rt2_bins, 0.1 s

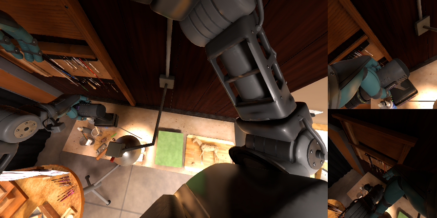R 518 105 673, -2 52 -86, 80 -50 -32, 96, tips 15 -12 123, 21 106 124, 4 106 125, -13 107 122. L 546 113 396, 1 0 -100, -73 69 0, 46, tips 15 -15 125, 21 -77 125, 4 -76 125, -12 -77 122. Base. Camera 202 -36 839, 27 -24 -93, -65 -76 0

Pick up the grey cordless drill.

0 128 128 128 128 128 128 0 128 128 128 128 128 128 128 128 128 128 128 128 126 134 144 128 129 115 173 128 128 128 128 128 128 128 128 128 128 128 128 128 128 128
